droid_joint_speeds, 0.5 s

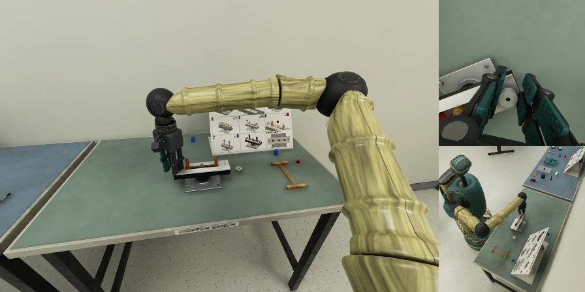R joints 115 28 78 107 112 85 -61, 655 17 94, -1 0 -100, 69 73 -1, 27. Torso joints 466. Head -14 32. Camera 137 -23 487, 82 -21 -53, -24 -97 0

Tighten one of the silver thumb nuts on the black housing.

[0.17, -0.08, -0.24, -0.09, 0.14, -0.16, 1.86, 0.85, -0.002, 0.00, 0.00]
